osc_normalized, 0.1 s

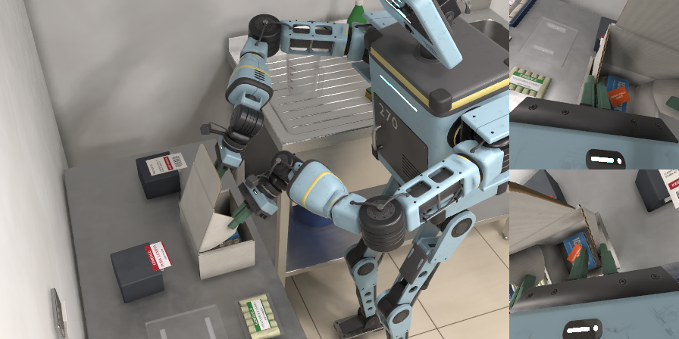R 582 -143 179, 50 0 -87, -23 -97 -13, 23. L 588 25 173, 75 2 -66, 4 -100 2, 2. Base. Camera 952 1049 1329, -29 -69 -67, -92 38 0

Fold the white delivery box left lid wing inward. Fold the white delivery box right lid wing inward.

[-0.022, 0.002, -0.034, -0.005, -0.021, 0.000, 0.59, -0.023, 0.004, -0.039, -0.011, -0.092, -0.002, 1.00, 0.000, 0.000, 0.000]
